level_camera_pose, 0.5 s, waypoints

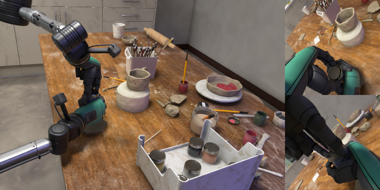R -136 417 726, -30 5 95, 95 -8 30, 0, tips 16 41 122, 24 49 124, 5 46 122, -12 47 122, -27 49 109. L -120 376 673, 1 100 0, -13 0 -99, 35, tips 13 -20 124, 23 -70 126, 6 -69 125, -10 -43 56, -22 -42 51. Camera 506, 4 49 87, 100 -9 0
R466604432470505595595492530000t500500500i500500500m500500500r500500500l500500500 L470594418501600500487500401035t500500500i500500500m500500500r500500500l500500500

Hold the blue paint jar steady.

R466604432471505596595491529000t503509497i496487494m499500500r500501500 L470592418501600500490500401020t505479495i499511497m500506498l501501501
